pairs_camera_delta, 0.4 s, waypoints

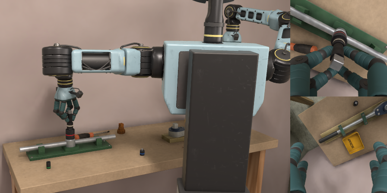R 398 -171 1684, -3 97 22, -100 -3 -2, 112, tips 19 -66 131, 19 66 131, -19 66 131, -19 -66 131. L -321 87 1467, -2 96 26, -58 20 -79, 11, tips 18 12 129, 19 -15 131, -19 -6 128, -19 3 128. Base. Camera 568, 3 -97 -23

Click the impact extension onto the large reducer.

R: position x=+2 y=+0 z=-1 rotation rx=+0.1 ry=+0.0 rz=+0.0 | L: position x=-3 y=+16 z=+4 grip=-11 thumb thumb_x=+0 thumb_y=-28 thumb_z=-16 index index_x=+0 index_y=+45 index_z=-37 middle middle_x=+0 middle_y=+36 middle_z=-30 ring ring_x=+0 ring_y=-35 ring_z=-31 | base forward=+0 left=+0 turn_left=+0.0
